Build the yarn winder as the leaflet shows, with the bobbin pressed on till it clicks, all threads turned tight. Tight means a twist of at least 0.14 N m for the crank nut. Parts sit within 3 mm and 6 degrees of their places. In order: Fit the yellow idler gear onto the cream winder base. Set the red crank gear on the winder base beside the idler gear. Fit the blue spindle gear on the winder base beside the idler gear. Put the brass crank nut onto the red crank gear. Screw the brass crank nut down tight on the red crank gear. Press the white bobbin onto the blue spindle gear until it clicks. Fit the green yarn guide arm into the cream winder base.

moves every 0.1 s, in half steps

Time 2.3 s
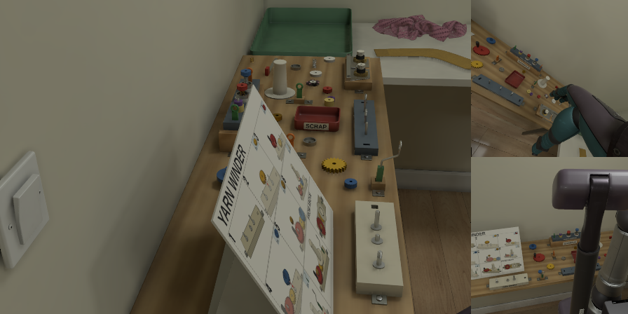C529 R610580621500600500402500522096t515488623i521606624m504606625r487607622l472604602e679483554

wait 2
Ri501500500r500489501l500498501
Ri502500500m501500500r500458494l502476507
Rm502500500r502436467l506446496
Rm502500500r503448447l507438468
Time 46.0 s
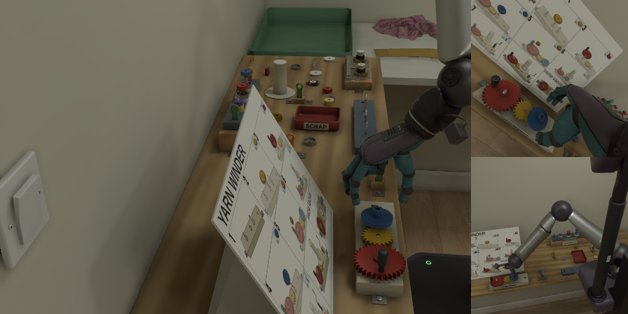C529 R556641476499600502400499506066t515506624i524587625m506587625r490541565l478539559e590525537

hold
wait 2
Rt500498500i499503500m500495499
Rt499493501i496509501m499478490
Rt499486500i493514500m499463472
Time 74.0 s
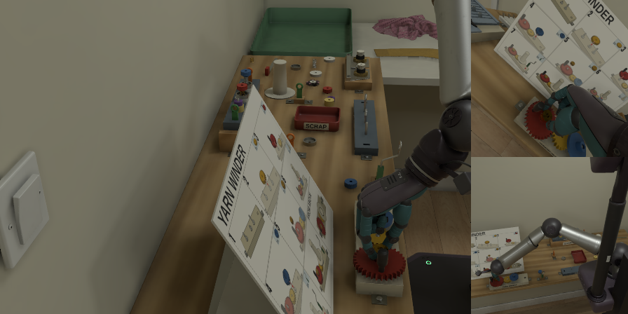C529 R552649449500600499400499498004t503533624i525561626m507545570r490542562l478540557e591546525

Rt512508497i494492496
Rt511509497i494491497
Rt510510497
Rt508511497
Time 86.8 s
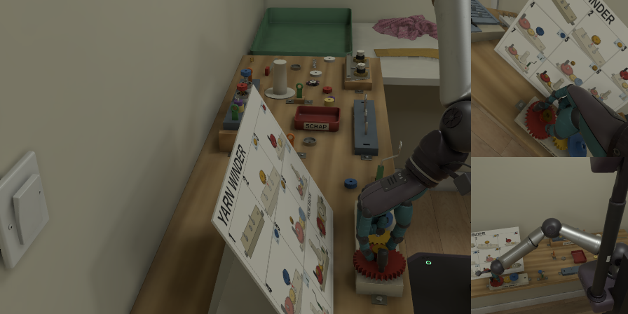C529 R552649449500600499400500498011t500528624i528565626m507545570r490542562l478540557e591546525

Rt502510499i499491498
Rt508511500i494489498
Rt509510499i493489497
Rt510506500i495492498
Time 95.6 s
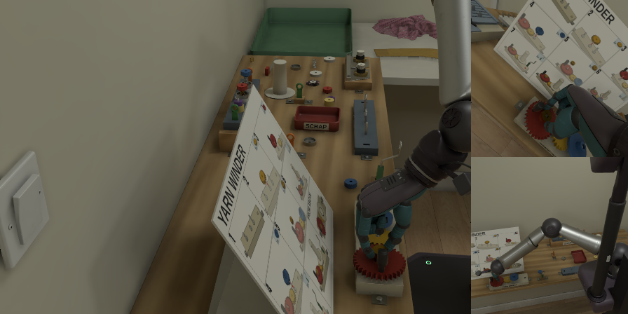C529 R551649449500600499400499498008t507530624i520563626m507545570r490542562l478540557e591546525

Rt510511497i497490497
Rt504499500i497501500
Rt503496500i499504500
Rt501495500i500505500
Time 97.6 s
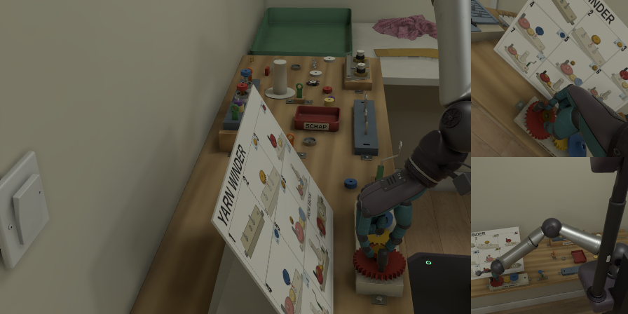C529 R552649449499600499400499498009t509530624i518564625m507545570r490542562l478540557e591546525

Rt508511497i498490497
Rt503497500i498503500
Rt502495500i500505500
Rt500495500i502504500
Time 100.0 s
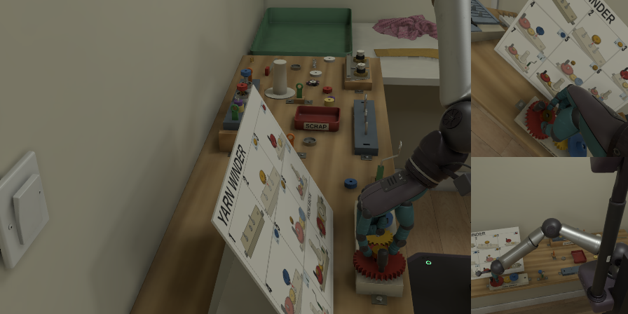C529 R552649449500600499400500498015t513526624i515568625m507545570r490542562l478540557e591546525

Rt489501500i510499500
Rt486506500i514494500
Rt487508500i512492500
Rt495509499i505492499
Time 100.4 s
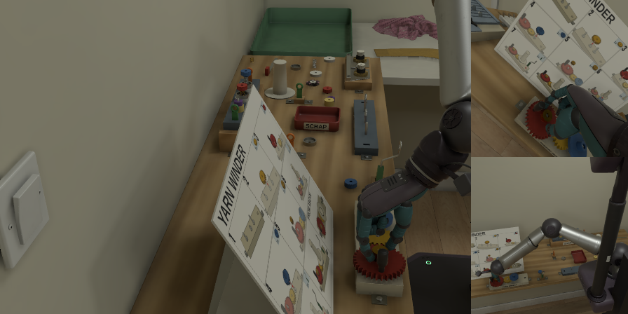C529 R552649449500600499400500498010t499529624i530564626m507545570r490542562l478540557e591546525

Rt503510499i497490498
Rt509512499i493489497
Rt510507500
hold
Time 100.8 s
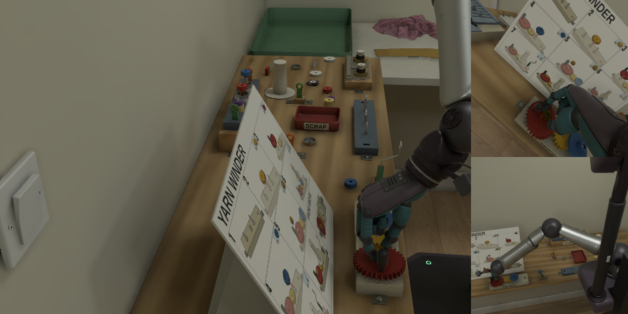C529 R552649449500600499400500498001t500536624i528558625m507545570r490542562l478540557e591546525

Rt510505499i496493497
Ri495493497
Rt511506498i494493497
Rt511507498i493493497
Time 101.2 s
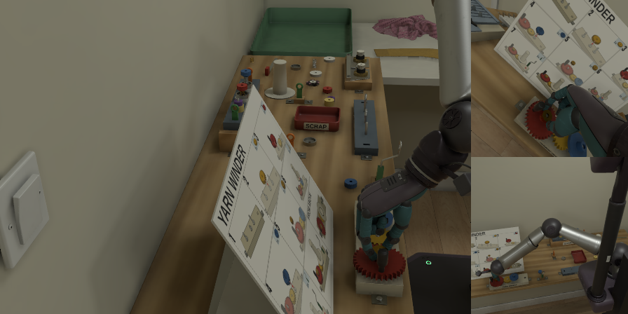C529 R552649449500600499400500498004t503533624i525561625m507545570r490542562l478540557e591546525

Rt512508497i494492497
Rt511509497i494491497
Rt510510497
Rt504499500i496501500
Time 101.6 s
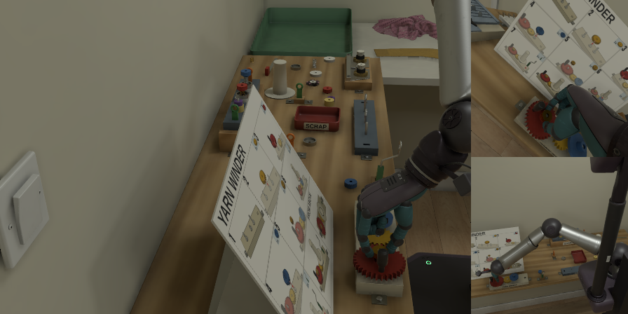C529 R552649449500600499400499498010t511529624i517564626m507545570r490542562l478540557e591546525

Rt503497500i499503500
Rt501496500i499505500
Rt498497500i502504500
Rt492500500i508501500
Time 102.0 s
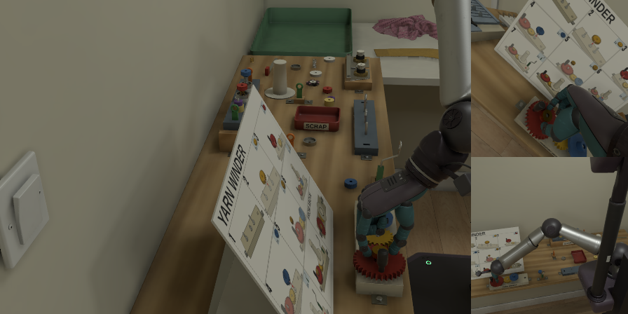C529 R552649449500600499400500498016t513525624i515568626m507545570r490542562l478540557e591546525

Rt487504500i513496500
Rt486508499i514492499
Rt491509499i508492499
Rt500509500i501491499
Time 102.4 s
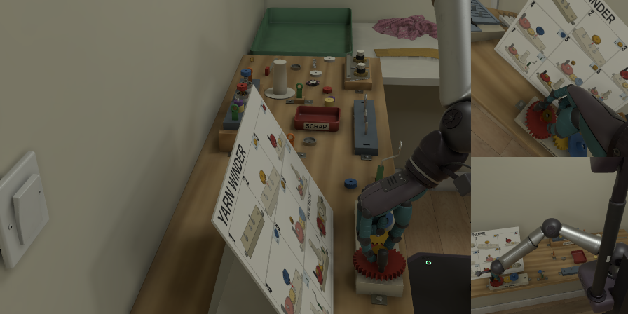C529 R552649449500600499400500498007t498531624i531562625m507545570r490542562l478540557e591546525

Rt507511500i495489498
Rt510511499i493489497
Rt509506500i494493498
Rt510505499
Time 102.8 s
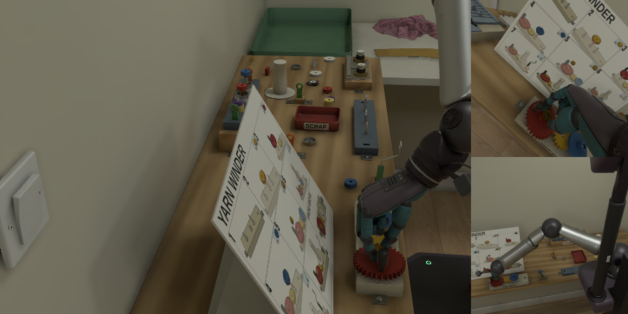C529 R552649449500600499400500498000t500536624i528558625m507545570r490542562l478540557e591546525

Ri495493497
Rt511506498i495493497
Rt511507497i494493496
Rt512508497i494492496
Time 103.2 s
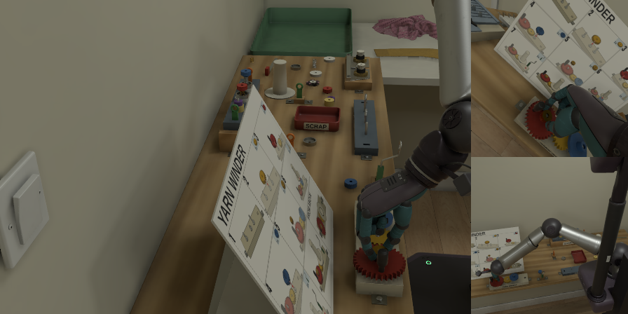C529 R552649449500600499400499498006t505532624i524561626m507545570r490542562l478540557e591546525

Rt511509497i494491497
Rt510510497i495491497
hold
Rt503498500i498502500
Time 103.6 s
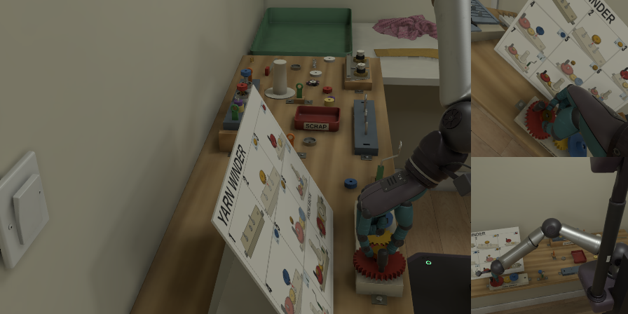C529 R552649449500600499400499498010t513529624i516564626m507545570r490542562l478540557e591546525

Rt501496500i499505500
Rt500496500i501505500
Rt494498500i505502500
Rt488502500i511498500
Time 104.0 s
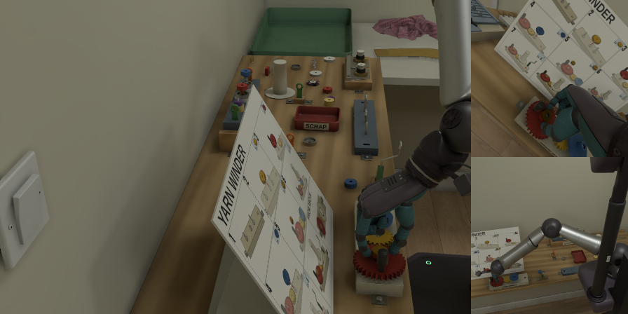C529 R552649449500600499400500498016t512525624i517569626m507545570r490542562l478540557e591546525

Rt485506500i514493500
Rt489509500i511492500
Rt497509499i504492499
Rt505511499i497490498
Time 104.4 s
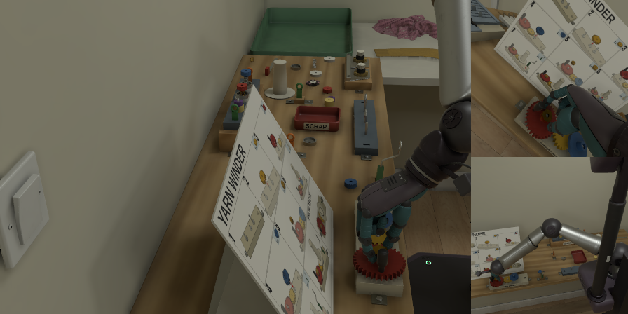C529 R552649449500600499400500498005t498533624i531561626m507545570r490542562l478540557e591546525

Rt509511499i493489497
Rt509506500i494492498
Rt509505500
Rt510505499i495493497
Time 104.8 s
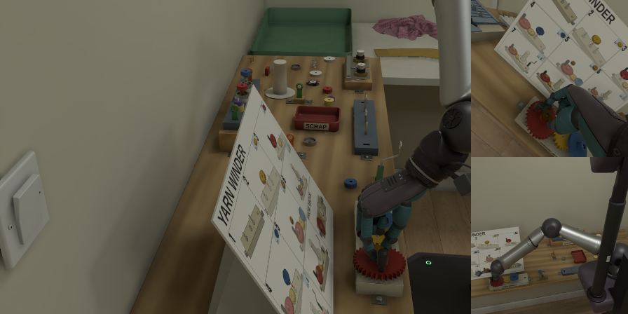C529 R552649449500600499400500498001t501535624i527559626m507545570r490542562l478540557e591546525

Rt511506498i495493497
Rt511506498i494493497
Rt511507497i494492496
Rt511508497i494492496
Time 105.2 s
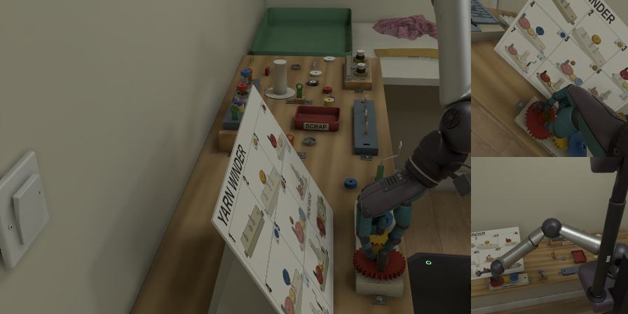C529 R552649449500600499400499498007t506531624i522562626m507545570r490542562l478540557e591546525

Rt510510497i495491497
Rt509511497i496490497
Rt504499500i497501500
R502498501t502496500i499504500
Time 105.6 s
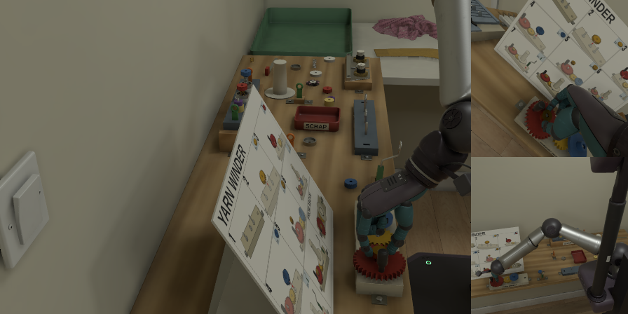C529 R552649449500600499400500498011t513529624i515565626m507545570r490542562l478540557e591546525

Rt500495500i500505500
Rt496497500i503503500
Rt491501500i509500500
Rt486505500i513495500
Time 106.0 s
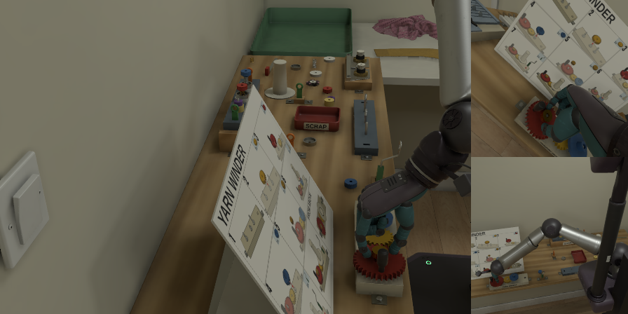C529 R552649449500600499400500498017t510525624i519568626m507545570r490542562l478540557e591546525

Rt486508500i513492500
Rt493509499i507492499
Rt502510499i500491498
Rt508511499i494489498
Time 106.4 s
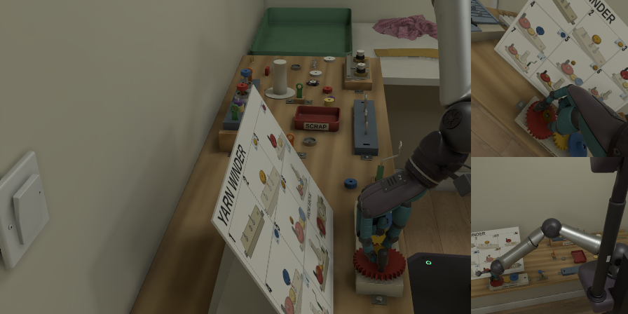C529 R552649449500600499400500498002t498534624i530559625m507545570r490542562l478540557e591546525

Rt509510499i493489498
Rt510506500i495493498
Rt510505499i495493497
Rt511505499i495494497
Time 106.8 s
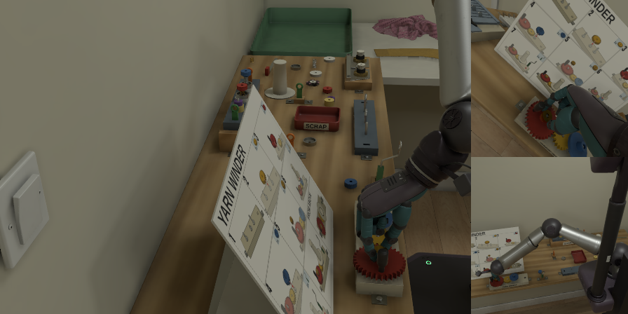C529 R552649449499600499400499498002t502535624i527559626m507545570r490542562l478540557e591546525

Rt511506498i494493497
Rt511507498i494493497
Rt511508497i494492496
Rt511509497i494491497
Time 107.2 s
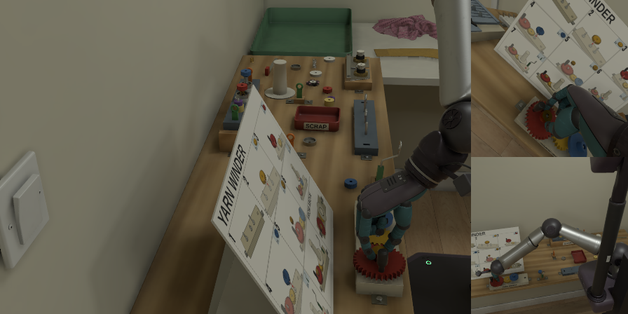C529 R552649449499600499400499498007t506531624i521562626m507545570r490542562l478540557e591546525

Rt511510497
Ri497490497
Rt505497500i498503500
Rt504494500i499506500
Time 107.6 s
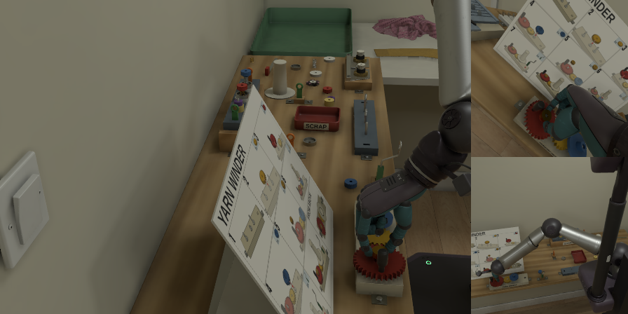C529 R551650449499600500400499498010t510529624i515564626m507545570r490542562l478540557e591546525

Rt502495500i502505500
Rt495498500i507502500
Rt488503500i512497500
Rt486507500i514493500
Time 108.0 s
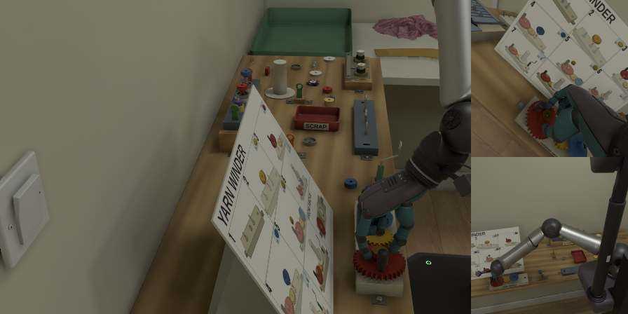C529 R552650449500600499400500498016t507525624i522568626m507545570r490542562l478540557e591546525

Rt490509500i509492499
Rt498510500i502491499
Rt506511500i496490498
Rt509511499i493489497
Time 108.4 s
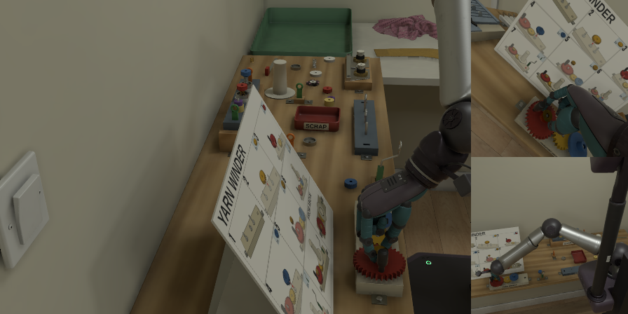C529 R552649449500600499400500498001t499536624i529558625m507545570r490542562l478540557e591546525

Rt510506500i495493498
Ri495493497
Rt510505499i495493497
Rt511505498i494493497
Rt513505498i494493497
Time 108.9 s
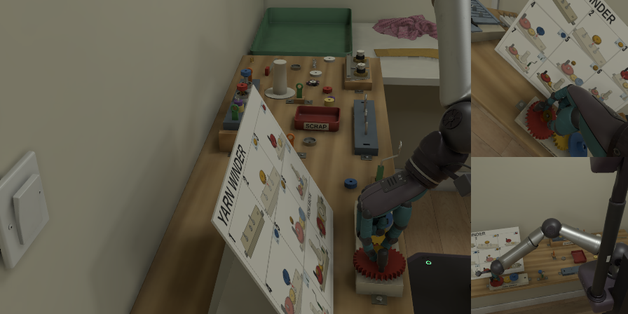C529 R552649449500600499400500498002t501535623i526560626m507545570r490542562l478540557e591546525

R502498504t514506498i494493497
Rt513507498i494492497
Rt514508498i495492497
Rt513508498
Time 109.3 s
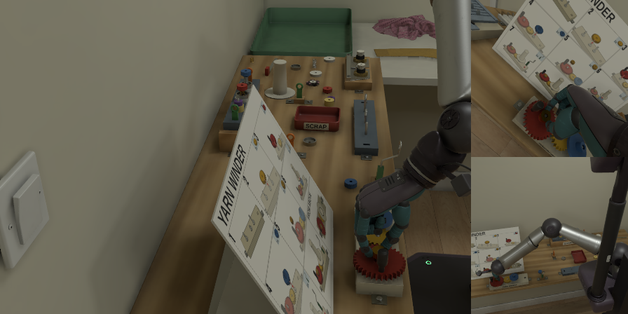C529 R551650450499600500400499498005t505533623i517562625m507545570r490542562l478540557e590546525

Rt509495501i498503500
Rt508492501i499507500
Rt507492501
Rt498497500i504504500
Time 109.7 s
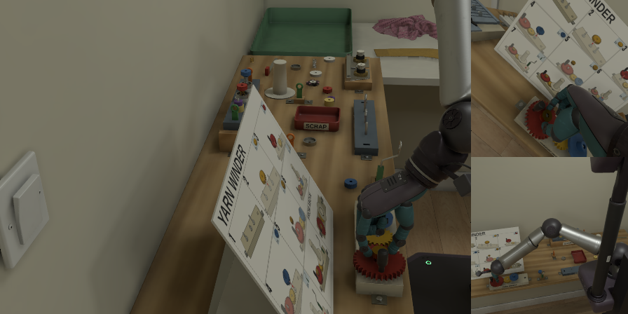C529 R552650449500600499400499498015t513526624i516567625m507545570r490542562l478540557e591546525

Rt490501500i510499500
Rt486506500i514495500
Rt487508500i512492500
Rt495509500i505492500
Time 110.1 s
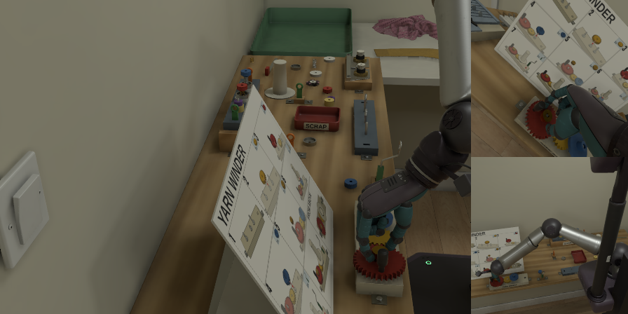C529 R552650449500600499400500498010t499529624i530564625m507545570r490542562l478540557e591546525

Rt503510500i497490499
Rt509512499i493488497
Rt510507500i494491498
Ri495493497
